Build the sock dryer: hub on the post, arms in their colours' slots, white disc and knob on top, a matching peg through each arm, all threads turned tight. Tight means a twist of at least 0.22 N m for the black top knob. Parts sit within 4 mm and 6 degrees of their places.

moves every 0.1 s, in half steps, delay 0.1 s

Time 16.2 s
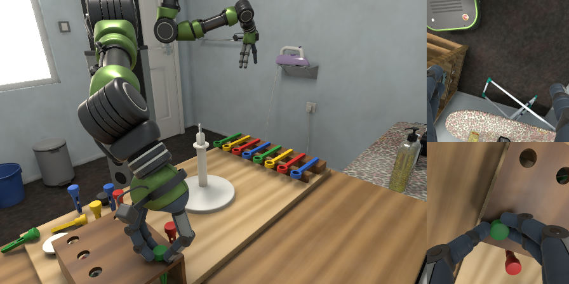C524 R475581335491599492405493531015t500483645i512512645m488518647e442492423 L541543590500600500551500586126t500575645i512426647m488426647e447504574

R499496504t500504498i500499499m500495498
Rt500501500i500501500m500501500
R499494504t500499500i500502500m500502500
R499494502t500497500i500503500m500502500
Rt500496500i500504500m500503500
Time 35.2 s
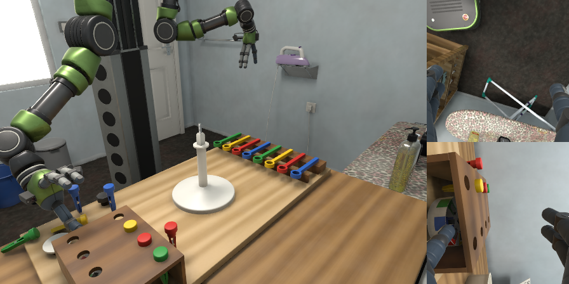C524 R433576357584503445503400498108t500437646i512561647m488562646e417502447 L541543590500600500551500586126t500575645i512426647m488426647e447504574

R528502474
R526502473
R528502472
R525502475
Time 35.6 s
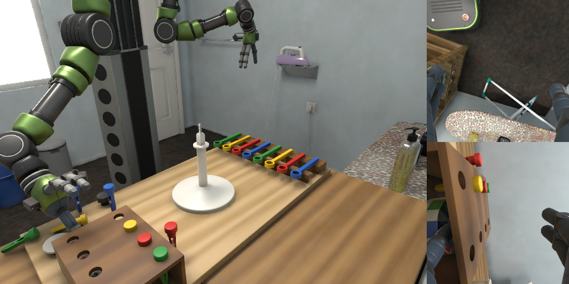C524 R437577353584503445503400498108t500437646i512561647m488562646e417501443 L541543590500600500551500586126t500575645i512426647m488426647e447504574

R518510481
R510518491
R503516497
hold
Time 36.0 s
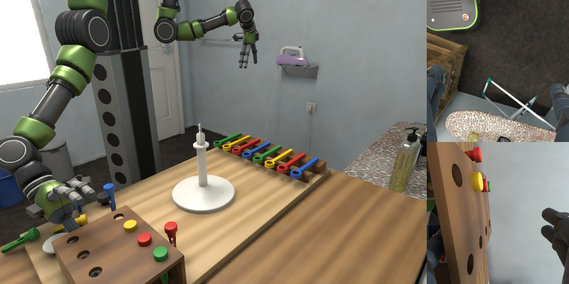C524 R441578349583503445503400498107t500438646i512561647m488562646e416499438 L541543590500600500551500586126t500575645i512426647m488426647e447504574

Rt500496499
Rt500494498
R501504504t500492498
Rt500491498
Rt500490497
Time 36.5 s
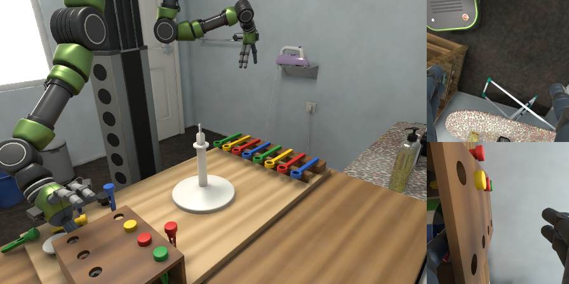C524 R441579348583504445503400498102t500442647i512561647m488562646e416498436 L541543590500600500551500586126t500575645i512426647m488426647e447504574

Rt500489497
R499504511503500503500t500488497
R491502523507500511500t500487497
R486502535511500518500t500487496
R484500543516500523500t500486496
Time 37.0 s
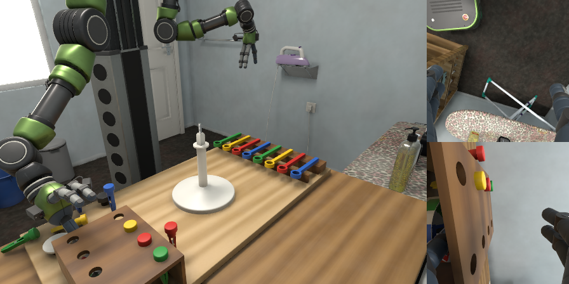C524 R441579349583506445505400497104t500441646i512561647m488562646e417500438 L541543590500600500551500586126t500575645i512426647m488426647e447504574

R484500543519500526500t500486496
R486502543522500529500t500486496
R491504537526500537500t500486496
R497506530530500544500t500486496
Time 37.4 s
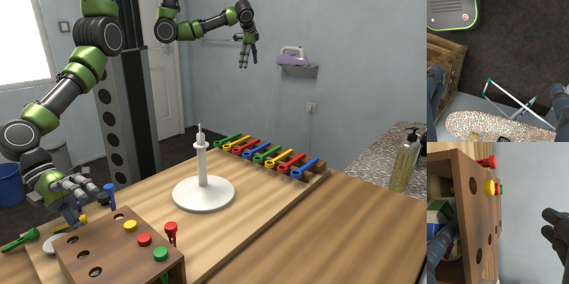C524 R438579355582522446518402488106t500439646i512561647m488562646e422504451 L541543590500600500551500586126t500575645i512426647m488426647e447504574

R503508526533500547500t500485496
R508508525530502546500
R513510526527502541500
R518510529521502532500t500485495
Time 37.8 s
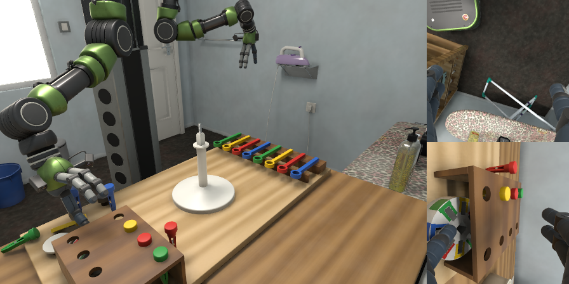C524 R438579359573549452541413473106t500438646i512561647m488562646e426505458 L541543590500600500551500586126t500575645i512426647m488426647e447504574

R517506527516500521500
R512500522
R506490515
R502478508
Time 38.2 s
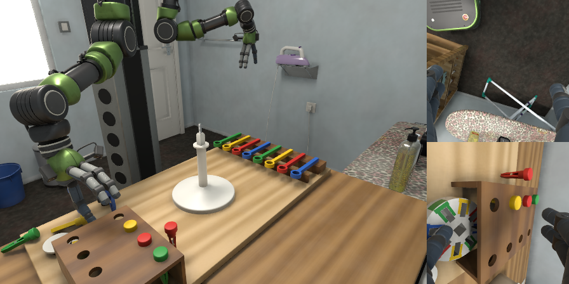C524 R441580362564563457553423466112t500433644i512561647m488562646e428506461 L541543590500600500551500586126t500575645i512426647m488426647e447504574

R499466504498496507500t500494499
R495456503490486517500t500503502
R489466507482468536500t500510504
R486488510474446558500t500511503
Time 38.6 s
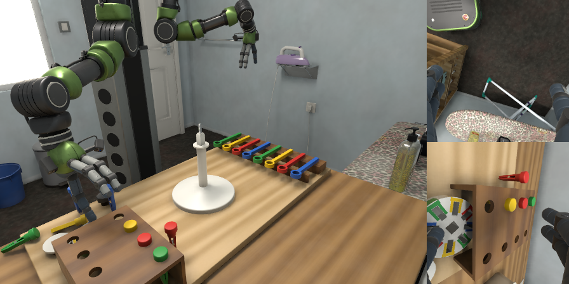C524 R441576363563565458557424467120t500425642i512561647m488562646e428506464 L541543590500600500551500586126t500575645i512426647m488426647e447504574

R482512511471426571500t500508502
R480524511471414580500
R478530510473406579500
R478532512478402576500
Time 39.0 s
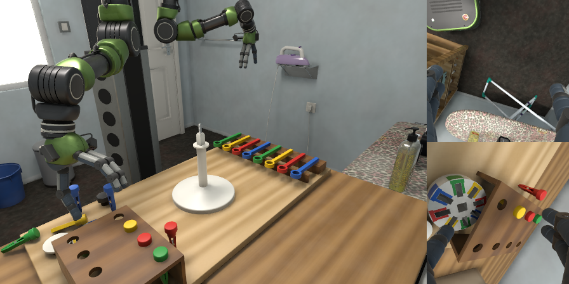C524 R438576365551580468585447503109t500436645i512561647m488562646e429506468 L541543590500600500551500586126t500575645i512426647m488426647e447504574

R478534510483398572500
R478534510490394567500
R480538509496404557500
R484548508501424543500
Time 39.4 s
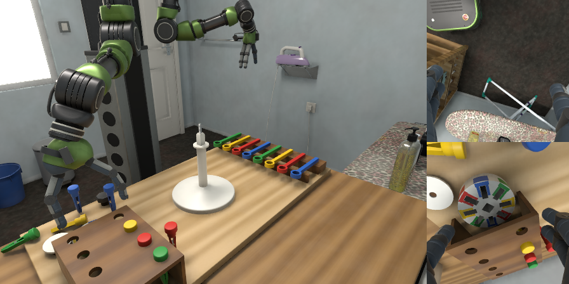C524 R434582366529594482582486556108t500436646i512561647m488562646e429506470 L541543590500600500551500586126t500575645i512426647m488426647e447504574

R489544505501452529500
R495530503502474514500
hold
hold
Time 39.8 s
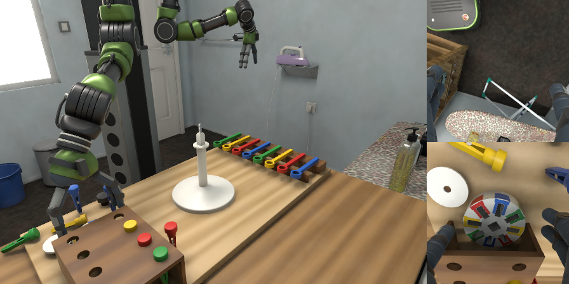C524 R432589368514598490559500581108t500436646i512561647m488562646e429506469 L541543590500600500551500586126t500575645i512426647m488426647e447504574

R499500502
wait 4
R498500500
hold
hold
hold
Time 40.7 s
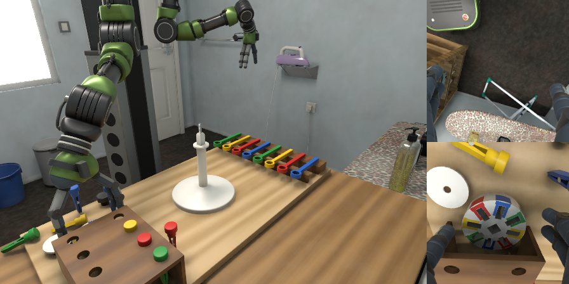C524 R432590368514599490558500582108t500436646i512561647m488562646e429506469 L541543590500600500551500586126t500575645i512426647m488426647e447504574

R502516491494500493500
R506530484490500486500
R510544481490500486500
R511546485493500489500
R506534492
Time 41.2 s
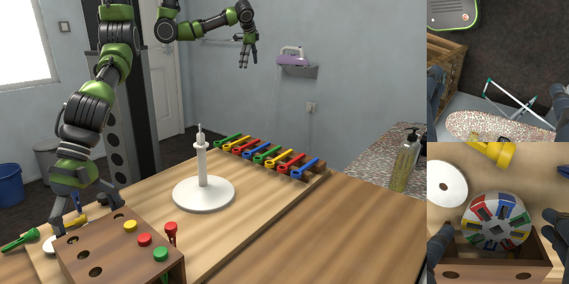C524 R433593365519597487558500582108t500436646i512561647m488562646e429506467 L541543590500600500551500586126t500575645i512426647m488426647e447504574

hold
hold
hold
hold
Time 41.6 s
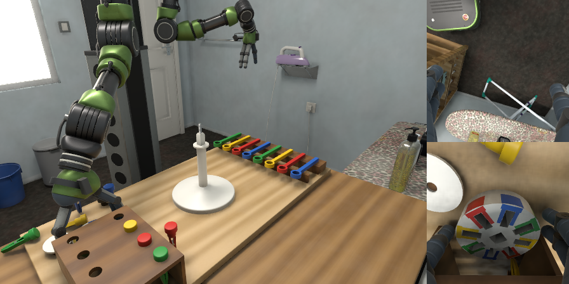C524 R434598364521597485558500582108t500436646i512561647m488562646e429506465 L541543590500600500551500586126t500575645i512426647m488426647e447504574

Rt500508500i500492500m500491500
Rt500512500i500488500m500487500
Rt500512500i500489500m500487500
Rt500504500i500495500m500494500
Rt500501500i500501500m500499500
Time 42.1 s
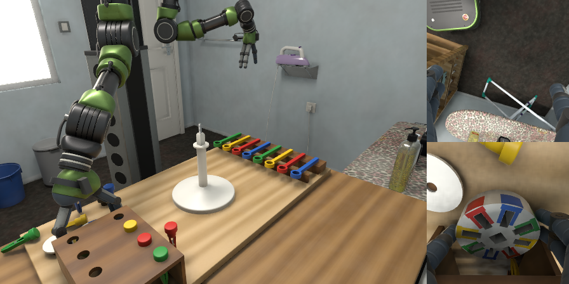C524 R434598364521597485558500582090t500445646i512552647m488553646e429506465 L541543590500600500551500586126t500575645i512426647m488426647e447504574

Rt500507500i500496500m500494500
Rt500514500i500491500m500489500
Rt500518500i500487500m500485501
hold
Rt500518500i500486500m500483500
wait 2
R496482501
R493466504
R485456508
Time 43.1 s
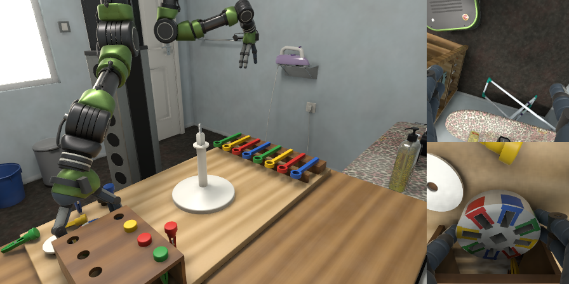C524 R434597364521597485558500582087t500447645i512550647m488552646e429506465 L541543590500600500551500586126t500575645i512426647m488426647e447504574

R479458514
R467470517
R460482521
R458482521
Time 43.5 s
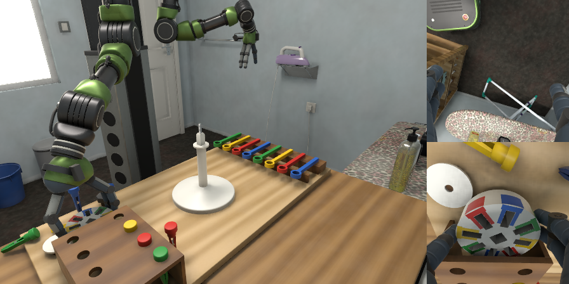C524 R430591366521597485558500582087t500447645i512550647m488552646e429506469 L541543590500600500551500586126t500575645i512426647m488426647e447504574

R464472520
R474440513
R490406511
R521378519499488502500
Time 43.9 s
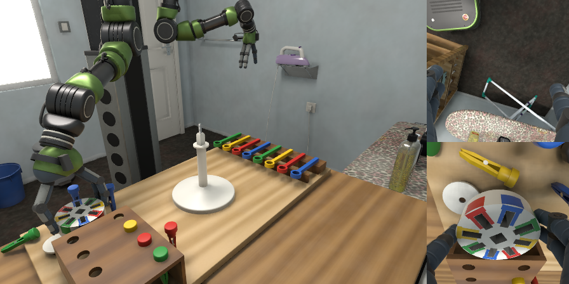C524 R425585369521597485558500582087t500447645i512550647m488552646e429506473 L541543590500600500551500586126t500575645i512426647m488426647e447504574

R555368536501476504500
R588374554501460504500
R613386568501450504500
R627402577503442503500
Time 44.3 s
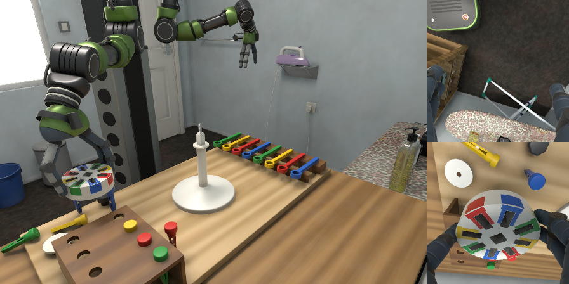C524 R433565374521597488546501589087t500447645i512550647m488552646e429506481 L541543590500600500551500586126t500575645i512426647m488426647e447504574

R636414581502438501500
R639422582502436500500
R641426583501436498500
R637432583503438497500
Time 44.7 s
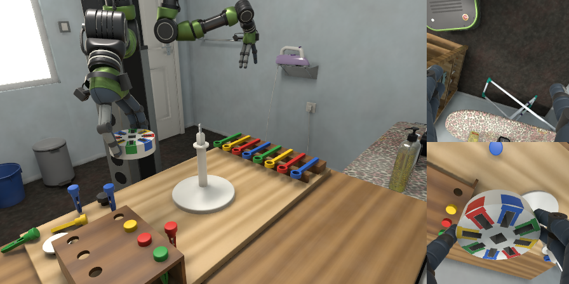C524 R455551387522598496514501599087t500447645i512550647m488552646e425505490 L541543590500600500551500586126t500575645i512426647m488426647e447504574

R634438579503440497500
R627452575503442495500
R617468569502446493500
R593498557502458493500
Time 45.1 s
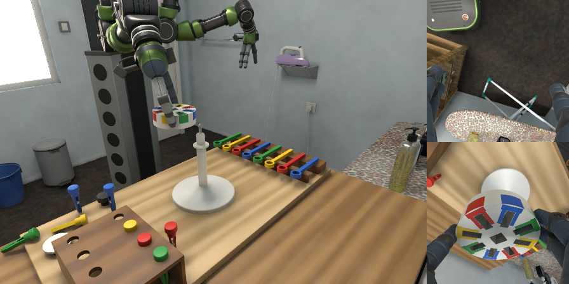C524 R476541400522597504481500598087t500447645i512550647m488552646e420504489 L541543590500600500551500586126t500575645i512426647m488426647e447504574

R569522542503470495500
R539526525501482498500
R519518512
hold
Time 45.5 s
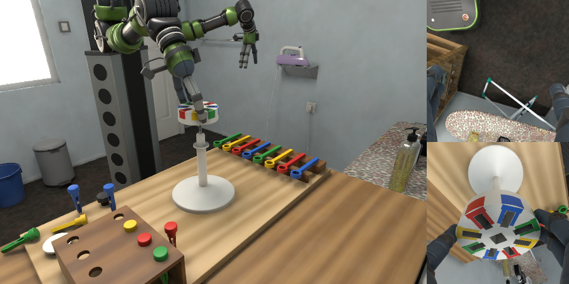C524 R487544406523597509465499594087t500447645i512550647m488552646e418505487 L541543590500600500551500586126t500575645i512426647m488426647e447504574

hold
R498500500500500498500
hold
hold
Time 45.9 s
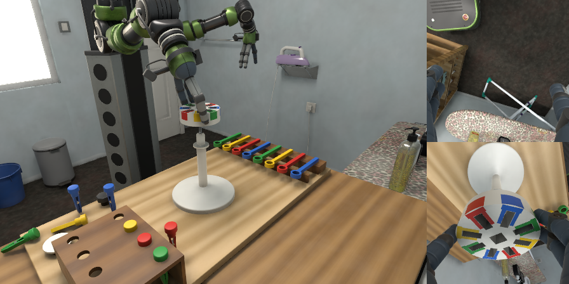C524 R488544406523597509464500593087t500447645i512550647m488552646e418505486 L541543590500600500551500586126t500575645i512426647m488426647e447504574

hold
R498512500501500498500
R498526499
R496540499
R496542501
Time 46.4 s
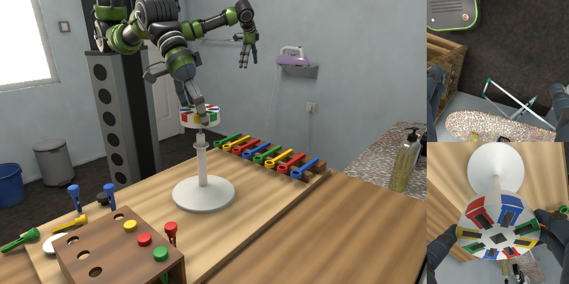C524 R488546406524597510464500593087t500447645i512550647m488552646e418504487 L541543590500600500551500586126t500575645i512426647m488426647e447504574

R498532500
R499518502
hold
hold
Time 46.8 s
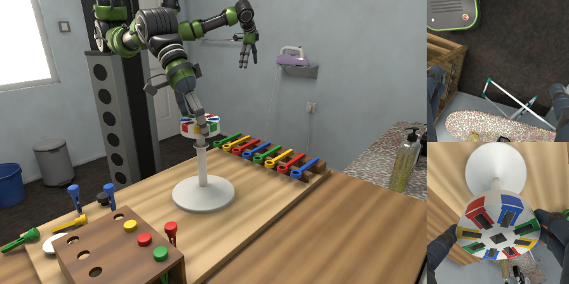C524 R488552406525596510464500593087t500447645i512550647m488552646e418504487 L541543590500600500551500586126t500575645i512426647m488426647e447504574

hold
hold
R498502500
R498508500
R498512500
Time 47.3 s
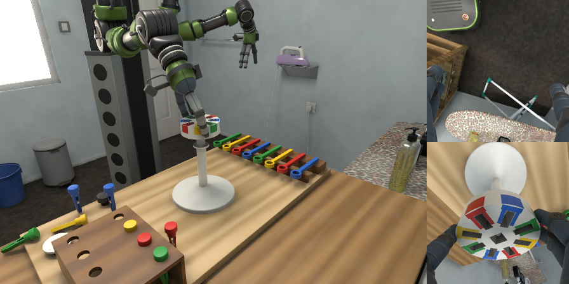C524 R488552406525596510464500593087t500447645i512550647m488552646e418504488 L541543590500600500551500586126t500575645i512426647m488426647e447504574

R498514500
R498514500
R498514500
R498514500
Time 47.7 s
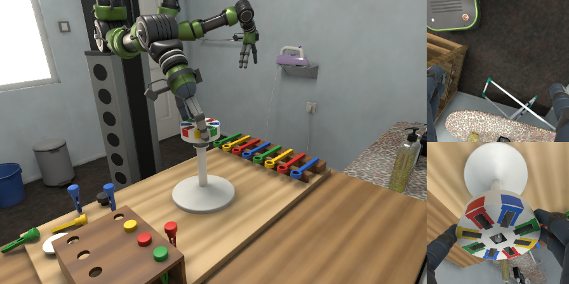C524 R488555406525596510464500593087t500447645i512550647m488552646e418504488 L541543590500600500551500586126t500575645i512426647m488426647e447504574

R498514500
R498514500
R498512500
R498512500
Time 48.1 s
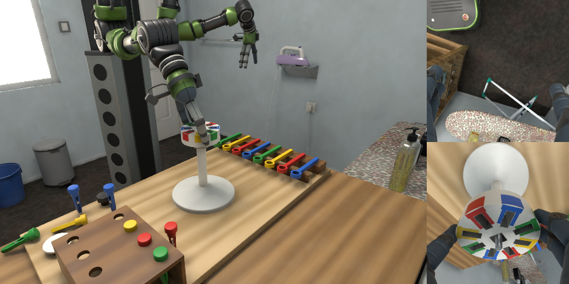C524 R488557406525596510464500593087t500447645i512550647m488552646e418504488 L541543590500600500551500586126t500575645i512426647m488426647e447504574

R498514500
R498514500
R498514500
hold
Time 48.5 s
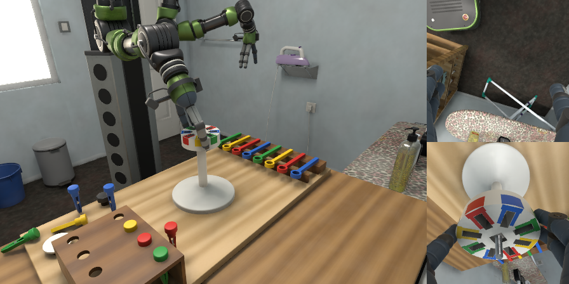C524 R488560406525596510464500593087t500447645i512550647m488552646e418504488 L541543590500600500551500586126t500575645i512426647m488426647e447504574

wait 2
Rt500514500i500490500m500488500
Rt500505500i500497500m500496500
R499498502t500499500i500501500m500501500
R499496502t500498500i500502500m500502500
R500490502t500497500i500503500m500503500
R500484500t500496500i500504500m500504500
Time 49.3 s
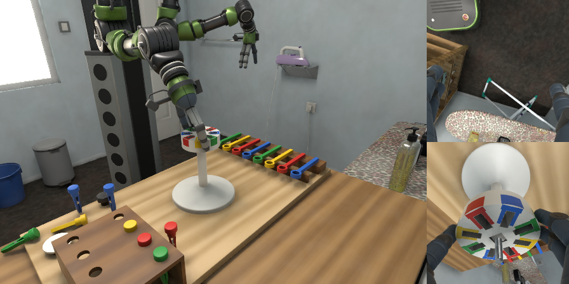C524 R488560406525596510464500593091t500445645i512552647m488554646e418504488 L541543590500600500551500586126t500575645i512426647m488426647e447504574

R498474500i500505500
R498468500
R498474500
R498484500
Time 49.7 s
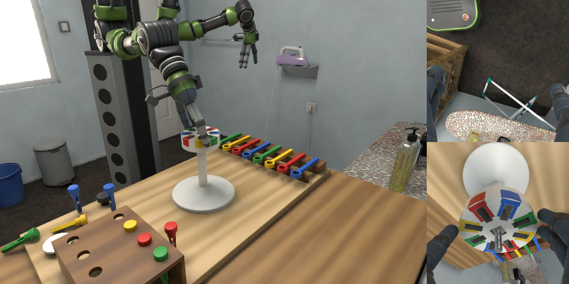C524 R488557406525596510464500593099t500441645i512556647m488557646e418504488 L541543590500600500551500586126t500575645i512426647m488426647e447504574

hold
hold
hold
R503482503t500506500i500496500m500495500
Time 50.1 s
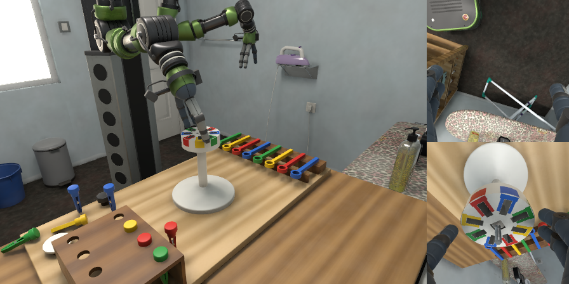C524 R488555406525596510464500593099t500441645i512557647m488558646e418504488 L541543590500600500551500586126t500575645i512426647m488426647e447504574

R510466508500498502500t500513500i500488500m500487500
R535464522497494503500t500513500i500488500m500487500
R559476536495488505500t500513500i500488500m500487500
R581498549494486508500t500513500i500488500m500487500
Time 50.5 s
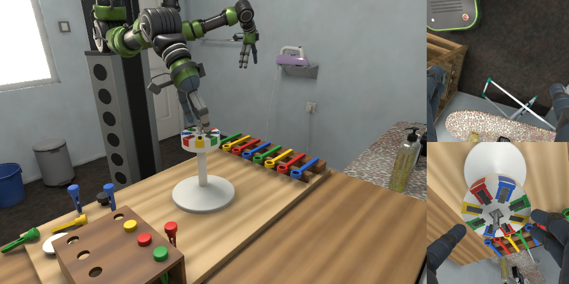C524 R491551408523597509463500593076t500453645i512546647m488546646e418504487 L541543590500600500551500586126t500575645i512426647m488426647e447504574

R591514555492484508500t500513500i500488500m500488500
R595528556492482510500t500512500i500488500m500488500
R593536557494482510500t500512500i500488500m500488500
R593540557494482508500t500512500i500488500m500488500
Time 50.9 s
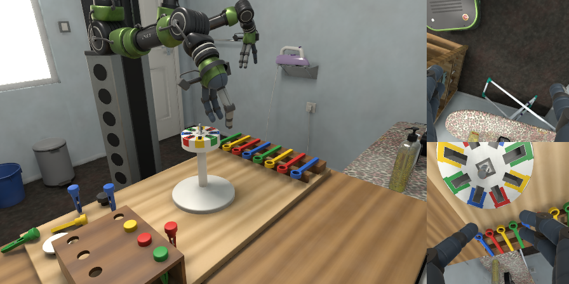C524 R505553416517598507455502589047t500468645i512533647m488532646e418505481 L541543590500600500551500586126t500575645i512426647m488426647e447504574

R591544557494484508500t500511500i500488500m500488500
R591546557494484508500t500501500i500498500m500499500
R591546555494484508500t500506499i500494499m500495499
R589546556494484508500t500501500i500499500m500499500
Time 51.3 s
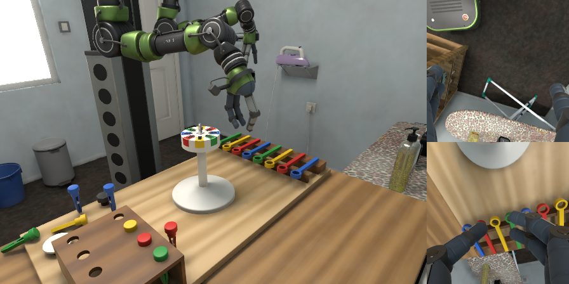C524 R520561425512599505446502584028t500478645i512523647m488522646e424506474 L541543590500600500551500586126t500575645i512426647m488426647e447504574

R586546554496484507500t500507498i500494499m500495499
R581546551496484509500t500501500i500498500m500498500
R576546548496484509500t500503499i500497499
R572546546496486507500t500507498i500494498m500494498
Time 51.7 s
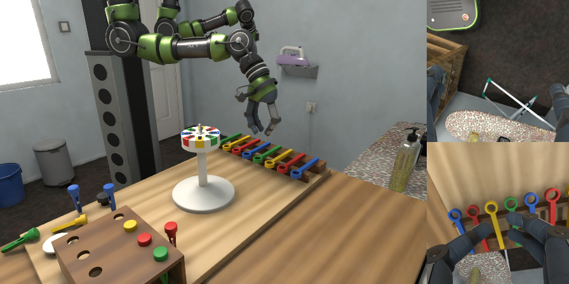C524 R534569434506600503439501579019t500482644i512518646m488518646e435506470 L541543590500600500551500586126t500575645i512426647m488426647e447504574

R567546543498488507500t500500501i500499500m500499500
R561546538497488505500t500503499i500496499m500496499
R554548534497490505500t500495502i500502502m500502502
R544550528499492504500i500502501
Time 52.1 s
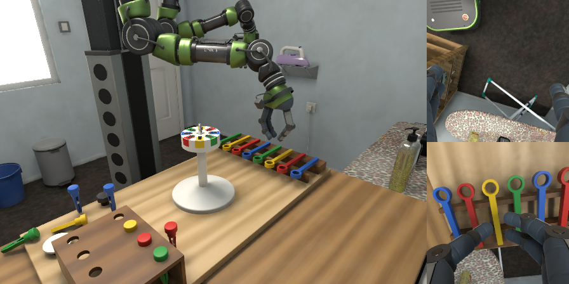C524 R545576440501600501433500575012t500486644i512515645m488515645e447505468 L541543590500600500551500586126t500575645i512426647m488426647e447504574

R537550524499492502500
R524548514m500501500
R513544509
R503530505
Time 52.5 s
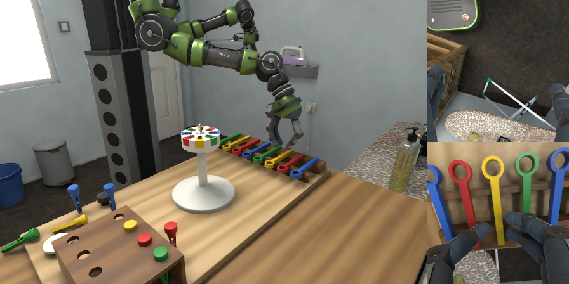C524 R551585444499600500430500572019t500481645i512517646m488517647e457502468 L541543590500600500551500586126t500575645i512426647m488426647e447504574

R500514502500500500500
R498504500
hold
hold
hold
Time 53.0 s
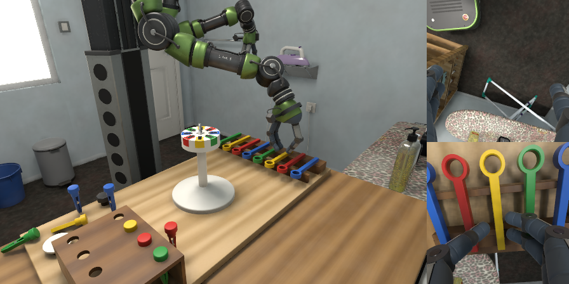C524 R551588444499600500430500572019t500481645i512517646m488518647e459501467 L541543590500600500551500586126t500575645i512426647m488426647e447504574

hold
hold
R498498499
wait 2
R498520500
R498538500
R498538500
R498522500
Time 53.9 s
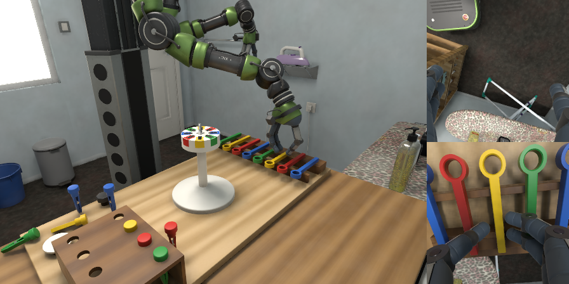C524 R551590444499600500430499572019t500481645i512517646m488518647e460501467 L541543590500600500551500586126t500575645i512426647m488426647e447504574

hold
hold
hold
Rt500504500i500496500m500496500
